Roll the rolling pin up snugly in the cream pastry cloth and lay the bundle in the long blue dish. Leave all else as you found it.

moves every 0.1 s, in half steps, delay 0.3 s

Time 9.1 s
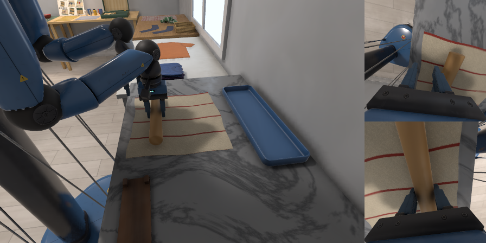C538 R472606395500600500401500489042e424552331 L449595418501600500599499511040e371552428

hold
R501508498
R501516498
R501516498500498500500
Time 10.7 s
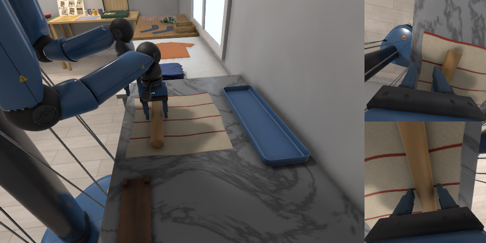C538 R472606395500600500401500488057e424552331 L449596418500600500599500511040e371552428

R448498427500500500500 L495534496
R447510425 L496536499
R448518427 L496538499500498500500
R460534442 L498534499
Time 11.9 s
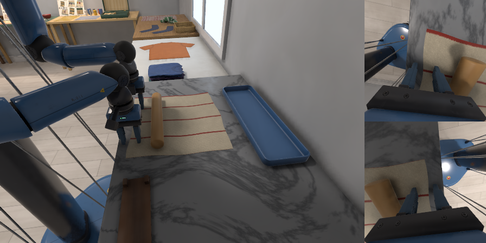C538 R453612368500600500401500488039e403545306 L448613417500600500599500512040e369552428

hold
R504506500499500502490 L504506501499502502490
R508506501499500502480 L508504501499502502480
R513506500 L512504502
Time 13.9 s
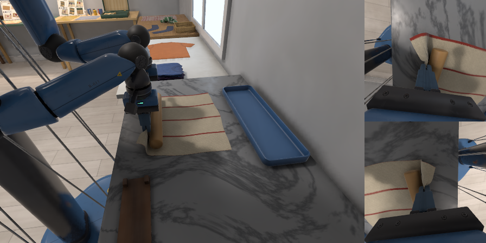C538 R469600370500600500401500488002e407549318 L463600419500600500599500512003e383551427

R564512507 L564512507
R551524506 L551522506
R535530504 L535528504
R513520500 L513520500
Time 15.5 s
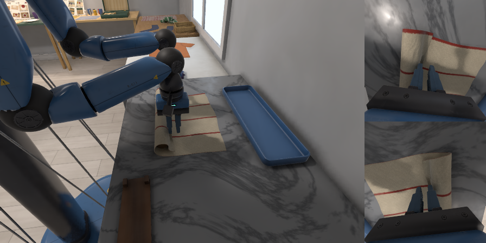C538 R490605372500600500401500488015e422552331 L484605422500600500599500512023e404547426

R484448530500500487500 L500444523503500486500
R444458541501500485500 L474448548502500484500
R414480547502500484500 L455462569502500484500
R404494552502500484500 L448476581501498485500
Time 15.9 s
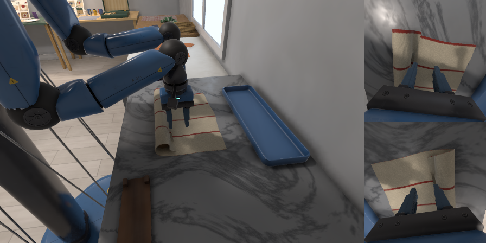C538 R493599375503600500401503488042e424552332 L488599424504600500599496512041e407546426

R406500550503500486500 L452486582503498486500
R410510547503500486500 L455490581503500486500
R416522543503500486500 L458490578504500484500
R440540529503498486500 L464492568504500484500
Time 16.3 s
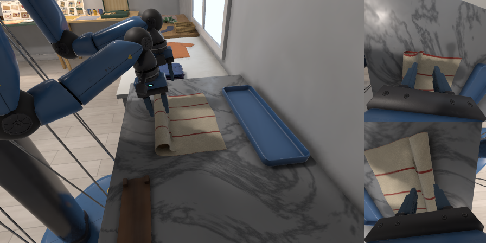C538 R475595385516599501402516488042e418551324 L479591439516599501598484512041e394550429

R465552513503498486500 L472492553503500486500
R483536504 L482494530501500492500
R494512500501500498500
hold
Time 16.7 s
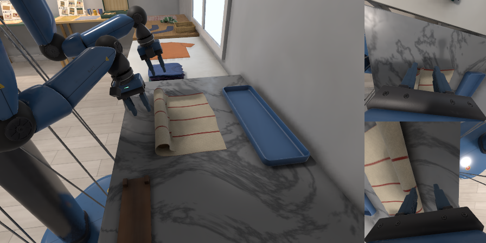C538 R460601393527596503405527488042e419550316 L470589455527596503595472512041e381552430

hold
hold
hold
R514512503
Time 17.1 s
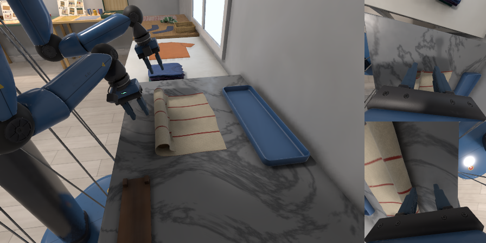C538 R458604393530595504405530489042e420550314 L469589458530595503595470512041e378552429

R533522504
R555504506
R571482509
R581480511
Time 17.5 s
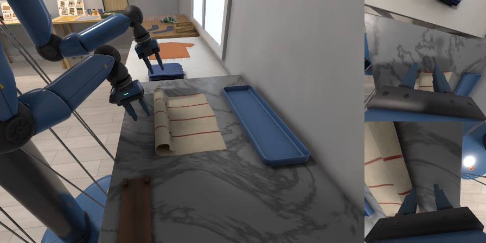C538 R460606394529596504405529488042e420550315 L469589457530595503595470512041e378552429

R584488510
R582500509
R580510509
R570502507
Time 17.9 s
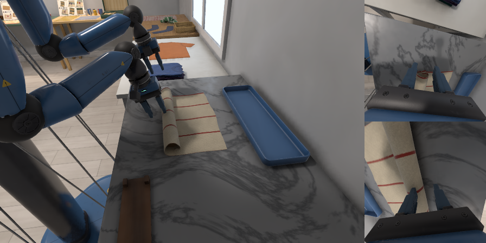C538 R476603396529596504405530489042e420551323 L469589457530595503595470512041e378552429

R562484506
R564478507
R567484508
R567492508
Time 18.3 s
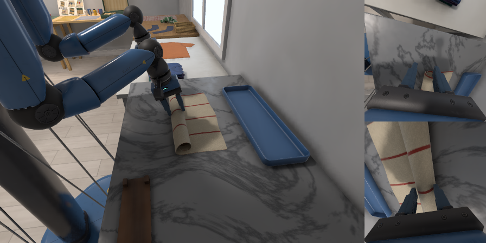C538 R493603397529596504405529488042e425552332 L469589458529596503595470512041e378552429

R564500507
R554508505
R541512505
R523500502
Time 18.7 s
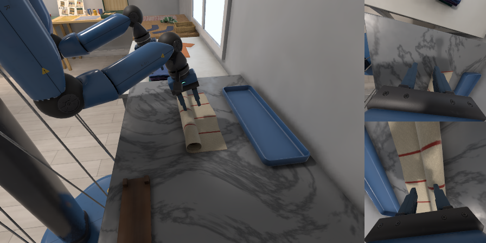C538 R508599399529596504405529488042e433551341 L468589457530595504595470512041e378552429

R500486500500500500503
R471476498
R443478494
R423486490
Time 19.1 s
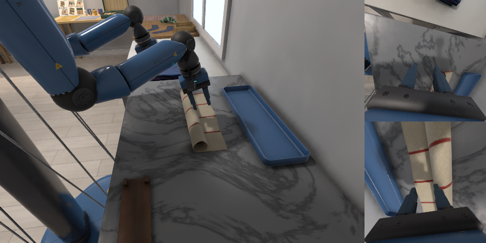C538 R515599400529596503405529488042e439550345 L469589458529596503595470512041e378552429

R414496489
R418512491
R426528492
R449542494
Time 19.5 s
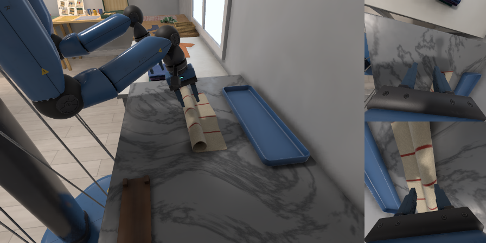C538 R502595399529596504405529489045e432551340 L469589457529595503595470512041e378552429

R472546496
R488530498
hold
hold
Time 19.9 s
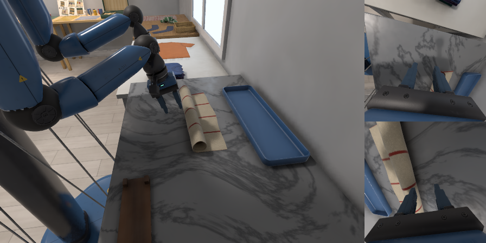C538 R488602397529596504405530489045e424552331 L469589457529595503595470512041e378552429

hold
R512512502500500500497
R528520504500500500497
R550502508
R569482509
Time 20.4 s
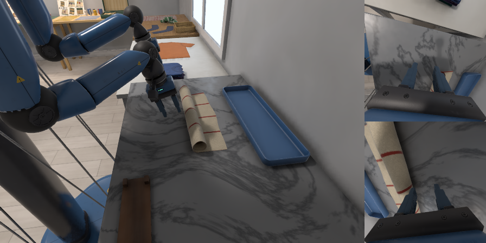C538 R487604397529596504405529488045e423552330 L469589457529596503595470512041e378552429

R582478509
R586486509
R586498509
R583504507 L500500500
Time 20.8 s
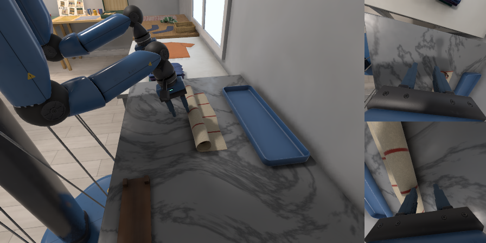C538 R498605398529596504405529489042e428552336 L469589457530595503595470512041e378552429

R572494508
R566480507
R566478507
R571484509
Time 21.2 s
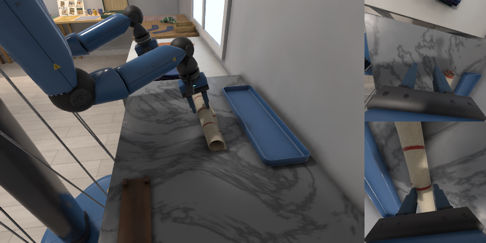C538 R517603400529596504405529488042e440550346 L469589458529595503595470512041e378552429

R572492508
R566500507
R555506506
R541510505
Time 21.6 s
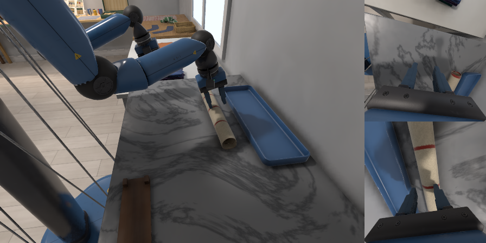C538 R530600402529596504405529488042e451546352 L469589458530595503595470512041e378552429

R519496501
R498482499500500500526
R469482497
R442492495
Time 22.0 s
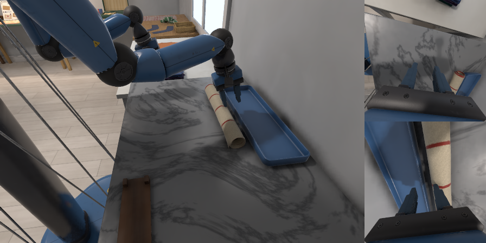C538 R545599404529596504405529489042e461541357 L469589458529595503595470512041e378552429

R434498493
R443498492
R465500496
hold
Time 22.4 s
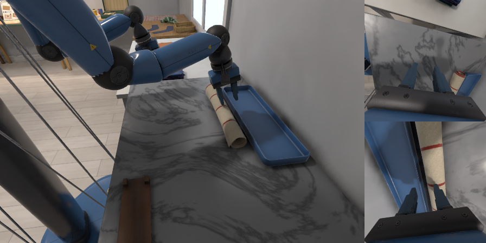C538 R541597403529596504405529489042e456544355 L469589458529596503595470512041e378552429

hold
hold
hold
hold
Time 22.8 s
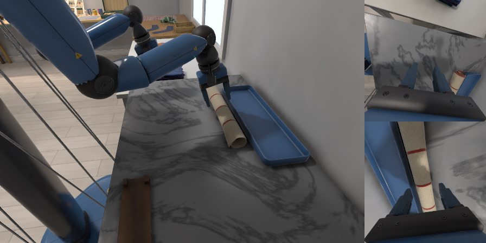C538 R531596402529596504405529489068e450546352 L469589457530595503595470512041e378552429

hold
hold
R510516502
R518534503
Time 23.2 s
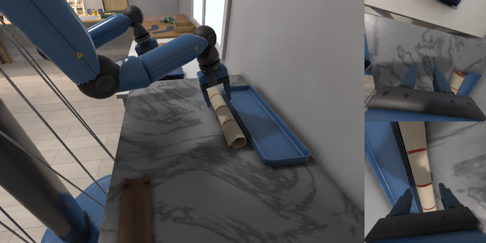C538 R531596402529596504405529489068e450546352 L469589458529596503595470512041e378552429

R519544501499500497500
R516544502
R512538502500500500500
R508528501
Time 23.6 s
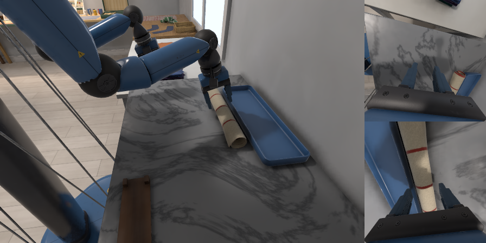C538 R533600402529596504405529488068e452546353 L469589458529595503595470512041e378552429

R504516500
hold
hold
R500500500500500500460
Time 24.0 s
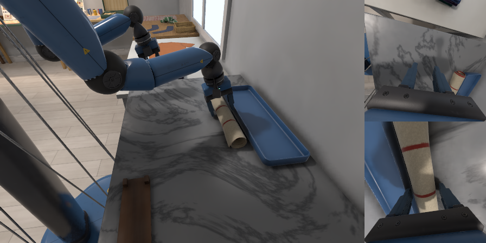C538 R536609403529596503405529488068e454544354 L469589458529596503595470512041e378552429

R500500500500500500460
R500500500500500500460
hold
R500500500500500500460
R500500500500500500490
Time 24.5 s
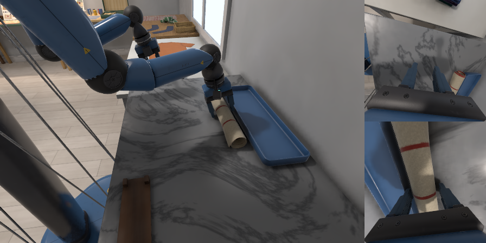C538 R536609403529596503405529488066e454544354 L469589458529596503595470512041e378552429

R498494499500500500490
R498472499500500500490
R503448499
R524434492
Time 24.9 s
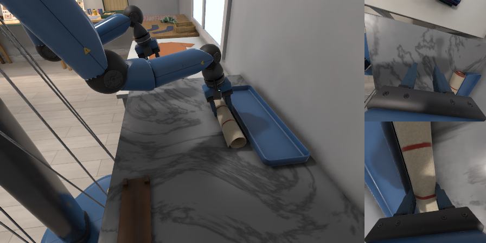C538 R536609403529596503405530488047e455544354 L469589458529596503595470512041e378552429

R549436482
R575458477
R589484473
R591500472
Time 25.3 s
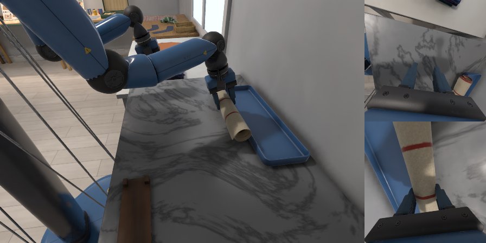C538 R540599401529596503405530488047e455544354 L469589458529596503595470512041e378552429

R587508473501498498500
R561520480
R534530489
R512520496
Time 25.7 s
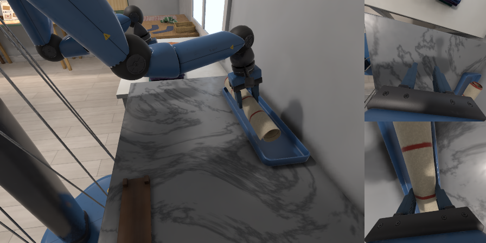C538 R559596395529596503405529488047e469537356 L469589458529596503595470512041e378552429

hold
hold
R497498501
hold
